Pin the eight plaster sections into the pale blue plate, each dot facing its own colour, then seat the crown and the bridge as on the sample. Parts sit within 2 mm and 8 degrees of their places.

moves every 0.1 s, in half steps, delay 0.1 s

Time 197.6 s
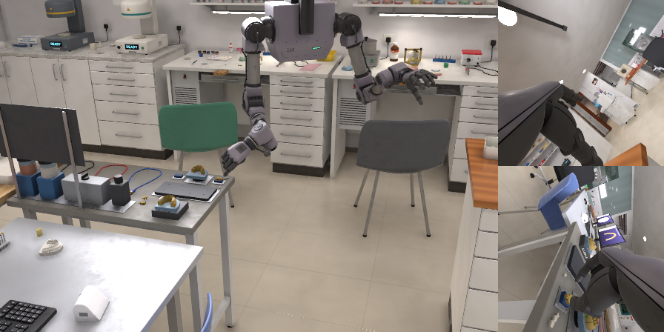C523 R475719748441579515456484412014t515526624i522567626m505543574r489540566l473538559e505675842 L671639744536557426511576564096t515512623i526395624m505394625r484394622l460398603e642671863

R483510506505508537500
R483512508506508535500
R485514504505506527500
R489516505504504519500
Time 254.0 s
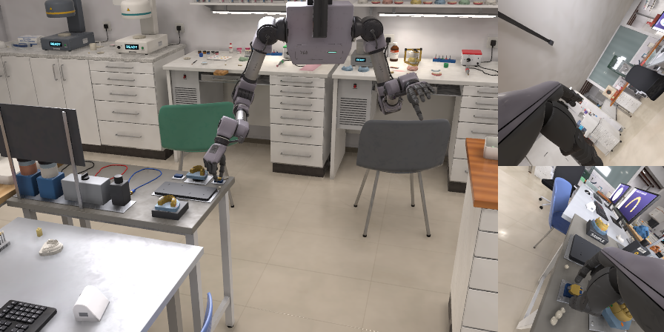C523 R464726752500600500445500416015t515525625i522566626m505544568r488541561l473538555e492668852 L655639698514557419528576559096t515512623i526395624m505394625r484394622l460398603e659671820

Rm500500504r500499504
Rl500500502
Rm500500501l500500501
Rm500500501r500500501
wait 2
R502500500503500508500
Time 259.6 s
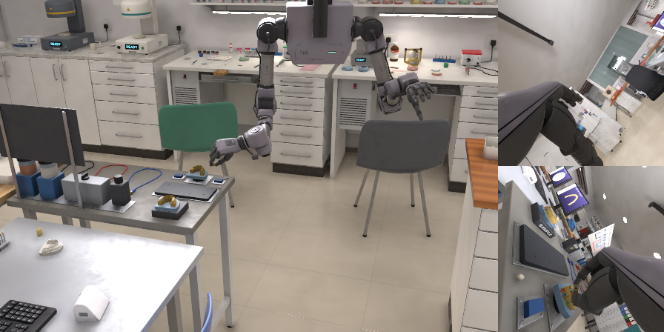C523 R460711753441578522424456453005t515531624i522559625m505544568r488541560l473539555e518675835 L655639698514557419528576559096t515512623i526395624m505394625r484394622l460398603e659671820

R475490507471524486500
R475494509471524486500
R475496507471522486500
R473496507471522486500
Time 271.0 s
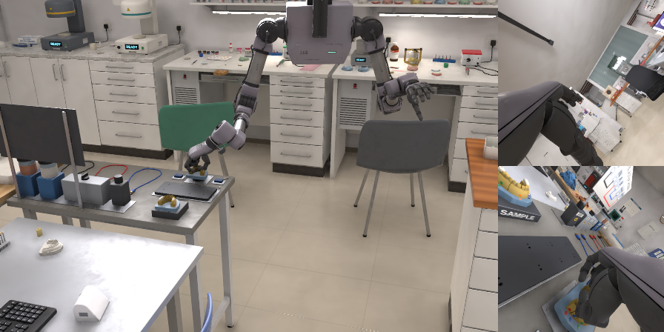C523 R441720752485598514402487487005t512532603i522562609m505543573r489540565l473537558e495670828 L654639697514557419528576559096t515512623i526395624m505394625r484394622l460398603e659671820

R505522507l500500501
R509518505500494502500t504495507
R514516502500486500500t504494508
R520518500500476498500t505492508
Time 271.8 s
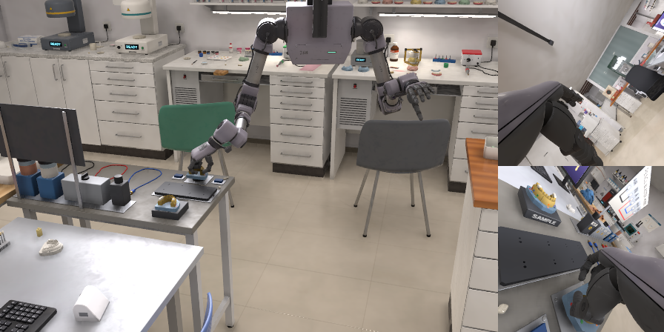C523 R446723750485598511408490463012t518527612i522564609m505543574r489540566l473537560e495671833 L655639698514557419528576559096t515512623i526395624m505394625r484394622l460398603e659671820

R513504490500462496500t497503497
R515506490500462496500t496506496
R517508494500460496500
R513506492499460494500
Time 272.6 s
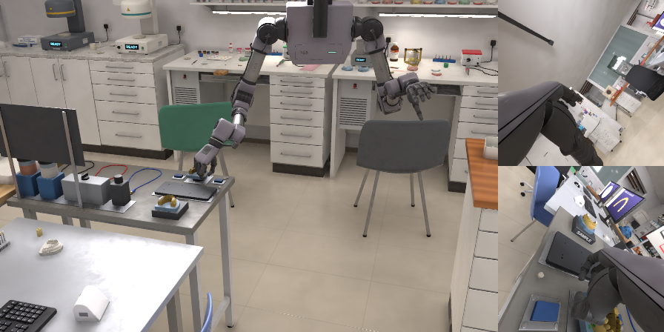C523 R452725746487599505440496420009t516529608i522564609m505543574r489540566l473537560e491669843 L655639698514557419528576559096t515512623i526395624m505394625r484394622l460398603e659671820

R513506492500462496500
R513506492501462494500
R515506492501462494500
R515506490501462494500
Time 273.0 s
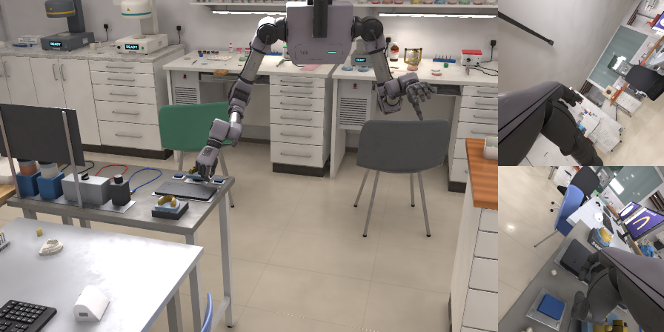C523 R455726744489599502465498407009t516529608i522564609m505543574r489540566l473537560e487667845 L655639698514557419528576559096t515512623i526395624m505394625r484394622l460398603e659671820

R515506490501462494500
R513504490501460494500
R513504490501460494500
R515506492501462494500
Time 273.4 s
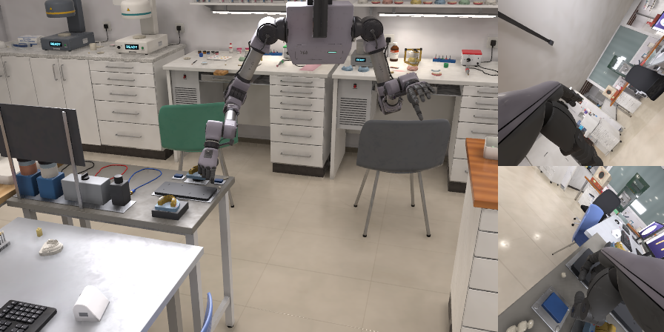C523 R459727742492600500492499400009t516529608i522564609m505543574r489540566l473537560e482665844 L655639698514557419528576559096t515512623i526395624m505394625r484394622l460398603e659671820

R517508492503462494500
R517508490502462496500
R518508488500462496500
R517508490501462494500
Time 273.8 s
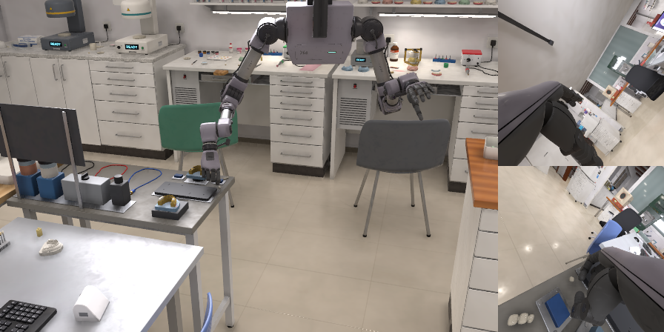C523 R462729741495600500515501401009t516529608i522564609m505543574r489540566l473537560e479663841 L655639698514557419528576559096t515512623i526395624m505394625r484394622l460398603e659671820

R515510490503464494500
R513512492502472496500
R511514493500480496500
R506510497500490498500
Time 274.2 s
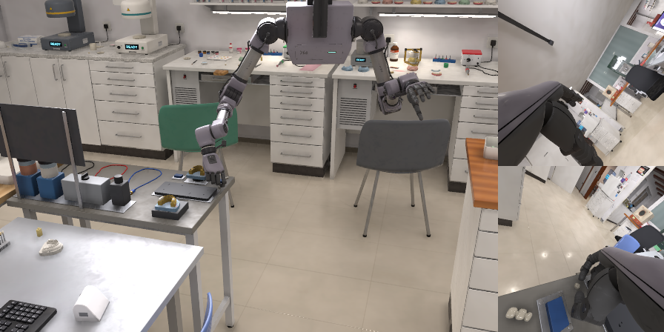C523 R465731738498600500540501408009t516529608i522564609m505543574r489540566l473537560e477662835 L655639697514557419528576559096t515512623i526395624m505394625r484394622l460398603e659671820

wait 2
R500500500500500500500
hold
R500502500
R498504498500498498500
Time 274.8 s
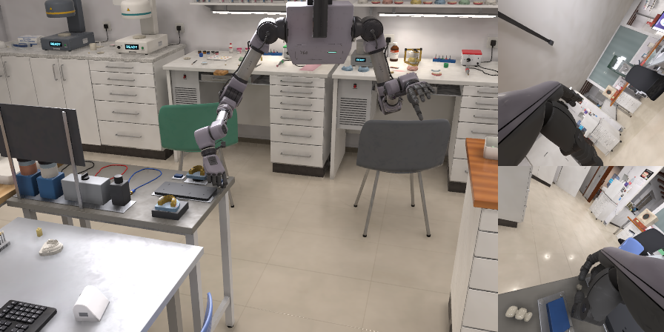C523 R466732738499600500543500410009t516529608i522564609m505543574r489540566l473537560e478663833 L655639698514557419528576559096t515512623i526395624m505394625r484394622l460398603e659671820

R499508496
R499510496500498498500
R500512500
hold
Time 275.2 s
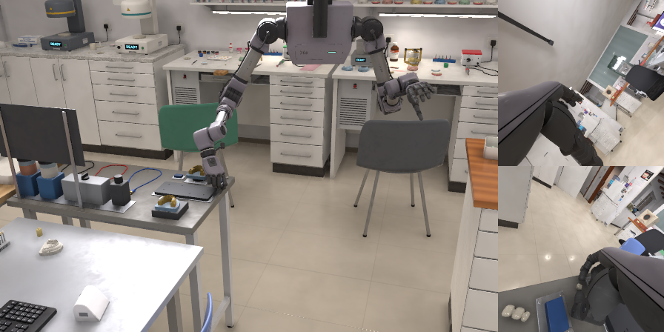C523 R466734737500600500544500410009t516529608i522564609m505543574r489540566l473537560e478663831 L655639698514557419528576559096t515512623i526395624m505394625r484394622l460398603e659671820

R500502500
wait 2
Rt500502500i500497500
Rt500504500i500496500
Ri500496500
Ri500496500
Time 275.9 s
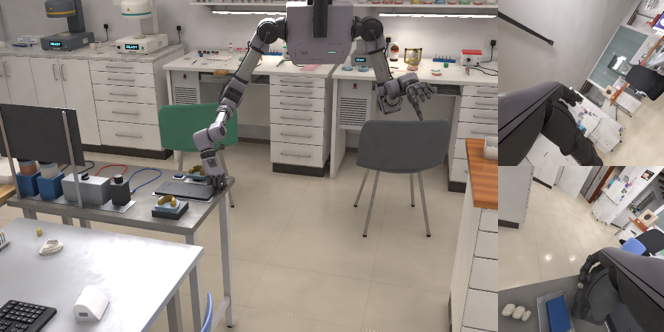C523 R466734737500600500544500410006t516531608i522561609m505543574r489540566l473537560e478663831 L655639698514557419528576559096t515512623i526395624m505394625r484394622l460398603e659671820

Rt500502500i500496500
Rt500502501i500496501
Rt500503501i500496501
Rt500499500i500500501
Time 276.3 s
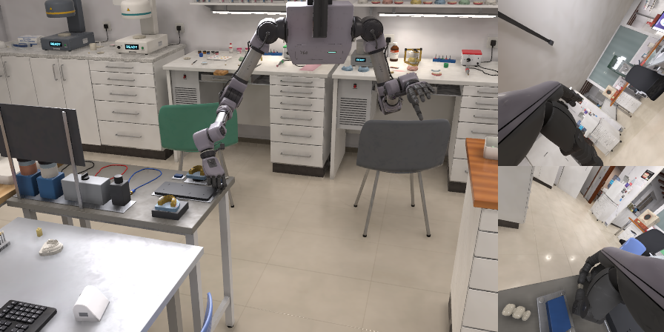C523 R466734737500600500544500410001t516534608i522557609m505543574r489540566l473537560e478663831 L655639698514557419528576559096t515512623i526395624m505394625r484394622l460398603e659671820

Rt500501498i500498498m500500499r500500499l500500499
Rm500500497r500500497l500500497
R500498502t500503499i500497499
R500492500m500500497r500500497l500500497
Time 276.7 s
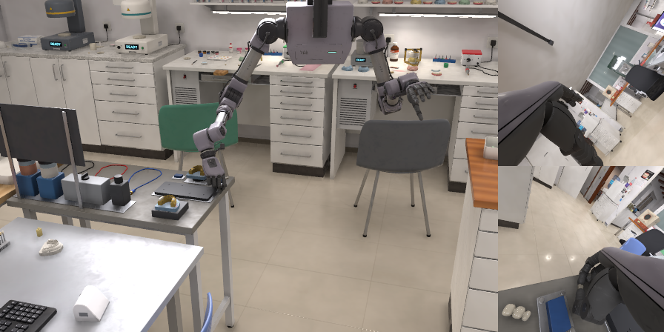C523 R466734737500600500544500410000t516534607i522555609m505544573r489540565l473537558e478663831 L655639698514557419528576559096t515512623i526395624m505394625r484394622l460398603e659671820

R500486500m500500497r500500497
R500482500t501503500m500500497l500501498
R500484500r500501498
Ri500497498
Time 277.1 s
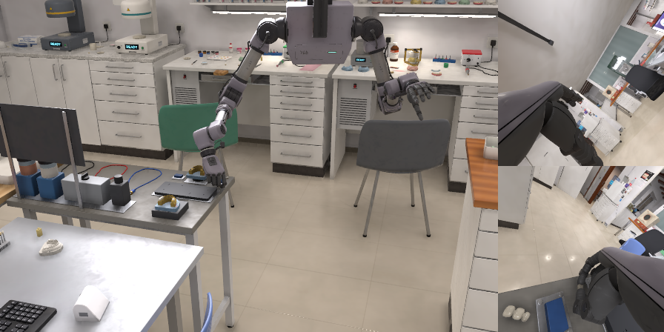C523 R466732737500600500544500410000t515535608i522555609m505544569r489540561l473538555e477662832 L655639698514557419528576559096t515512623i526395624m505394625r484394622l460398603e659671820

hold
hold
R498482502498494500500
R495462505498488500500
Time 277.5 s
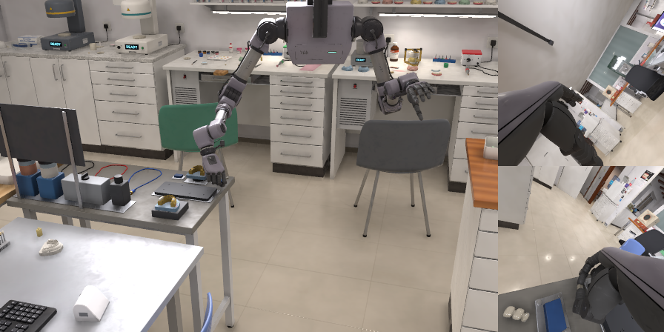C523 R466731738500600500544500410000t516535608i522555609m505544568r488541560l473538554e477662832 L655639698514557419528576559096t515512623i526395624m505394625r484394622l460398603e659671820

R489448509500478500500
R487444510500470500500
R482442514500464500500
R479448522500464498500
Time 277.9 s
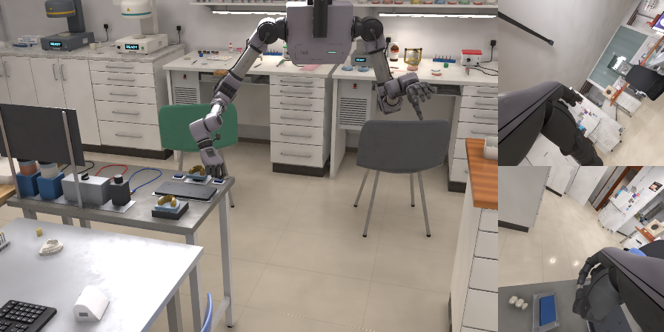C523 R464722739500600499557499418000t516535608i522555609m505544568r488541560l473538554e469657834 L655639698514557419528576559096t515512623i526395624m505394625r484394622l460398603e659671820

R472462529502462498500
R463474536502462498500
R459490539500462498500
R456498543500462498500
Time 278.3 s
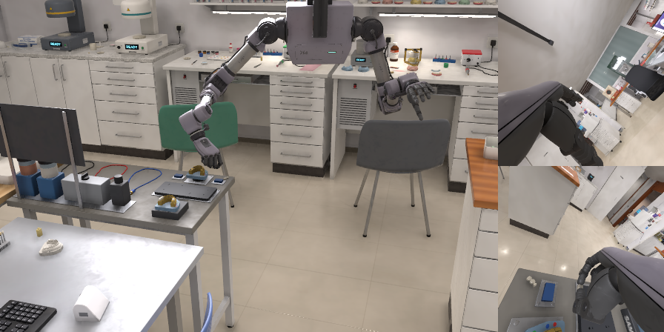C523 R460714744500600500574500433000t516535608i522555609m505544568r488541560l473538554e459648834 L655639698514557419528576559096t515512623i526395624m505394625r484394622l460398603e659671820

R461506539500466498500
R466510532500474500500
R475516523500480500500
R482518518502486500500
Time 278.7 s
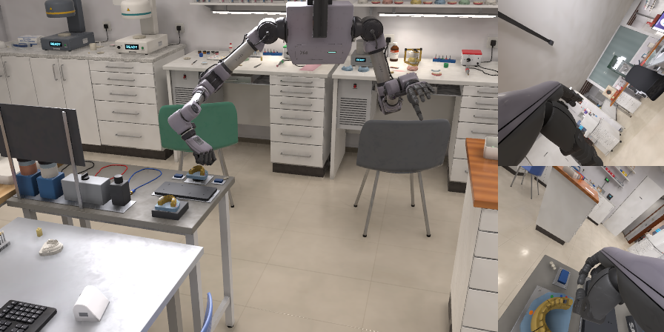C523 R451714752501600499589499455000t516535608i522555609m505544568r488541560l473538554e456643833 L655639698514557419528576559096t515512623i526395624m505394625r484394622l460398603e659671820

R491520511502490500500
R495520507502492500500
R498514504
hold
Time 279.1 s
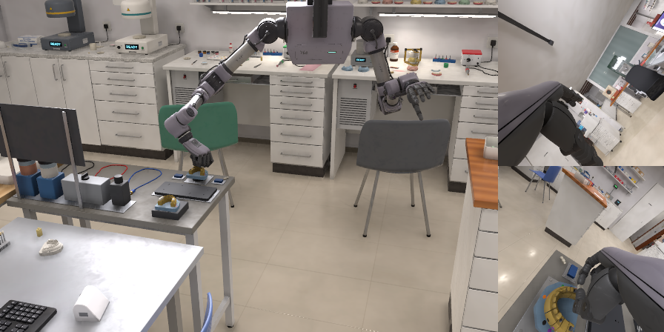C523 R448718755501600500593499462000t516535608i522555609m505544568r488541560l473538554e457645830 L655639698514557419528576559096t515512623i526395624m505394625r484394622l460398603e659671820

hold
hold
R500504500
R500508500498500500500
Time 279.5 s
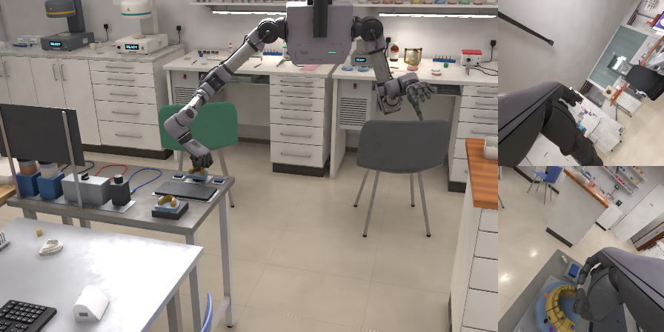C523 R448719755501600500593499463000t516535608i522555609m505544568r488541560l473538554e458646829 L655639698514557419528576559096t515512623i526395624m505394625r484394622l460398603e659671820

R500510498
R500508500
hold
hold
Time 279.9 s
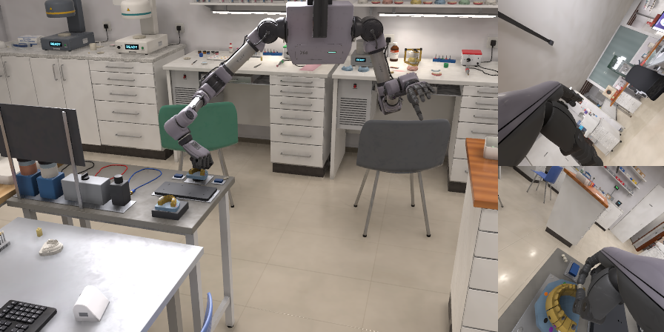C523 R448720755501600499593499463000t516535608i522555609m505544568r488541560l473538554e458646829 L655639697514557419528576559096t515512623i526395624m505394625r484394622l460398603e659671820

hold
R500500502
R500496502
R500498502
R500502502
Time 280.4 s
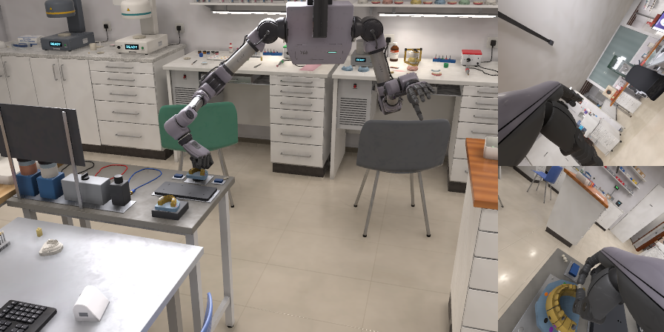C523 R448719755501600499593499463000t516535608i522555609m505544568r488541560l473538554e458646829 L655639698514557419528576559096t515512623i526395624m505394625r484394622l460398603e659671820

R500506500
R500506500
hold
R500504502
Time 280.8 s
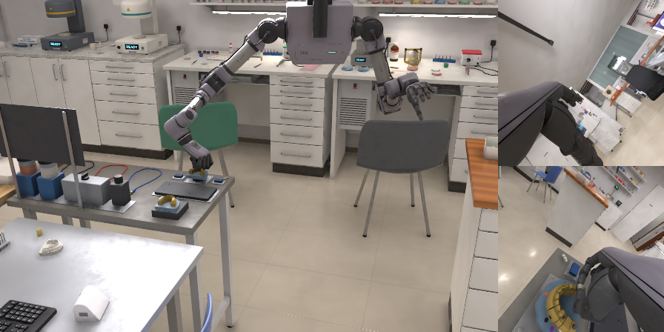C523 R448720755501600499593499463000t516535608i522555609m505544568r488541560l473538554e458646829 L655639697514557419528576559096t515512623i526395624m505394625r484394622l460398603e659671820

hold
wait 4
R500498502
R502496500
hold
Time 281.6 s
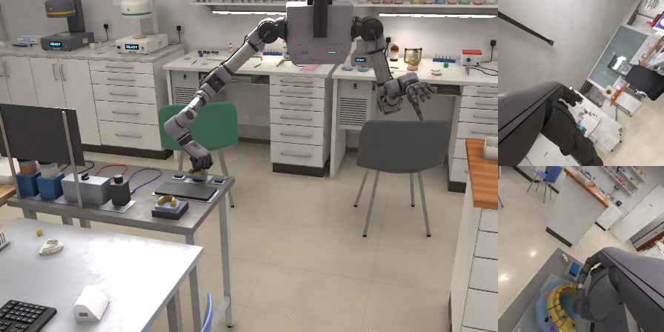C523 R448720755501600499593499463000t516535608i522555609m505544568r488541560l473538554e458646829 L655639697514557419528576559096t515512623i526395624m505394625r484394622l460398603e659671820

R502502500
R502504500t501504498i500498499m500500499
R502506500
hold
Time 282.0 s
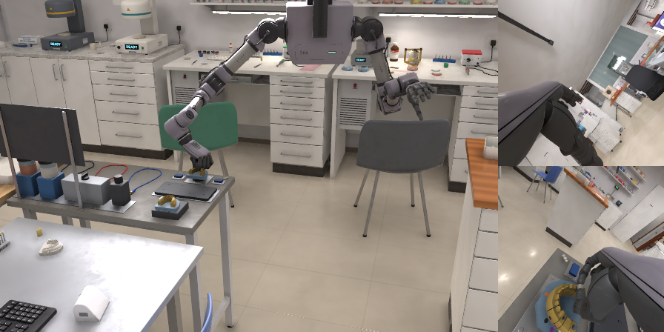C523 R448720755501600499593499463000t516535608i522555609m505544568r488541560l473538554e458646829 L655639698514557419528576559096t515512623i526395624m505394625r484394622l460398603e659671820

hold
hold
R502500500
R500496500
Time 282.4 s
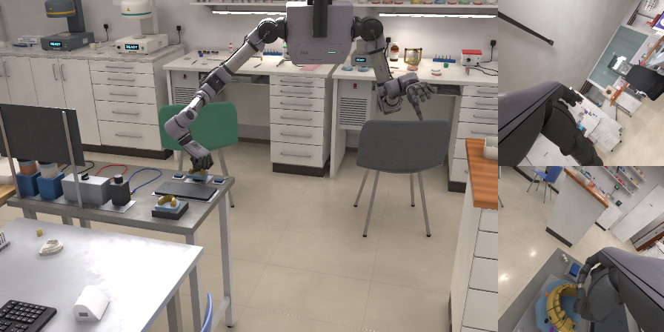C523 R448720755501600499593499463000t516535607i522556609m505544567r488541560l473538554e458646829 L655639697514557419528576559096t515512623i526395624m505394625r484394622l460398603e659671820

hold
R498500498
R498504498
R498506500
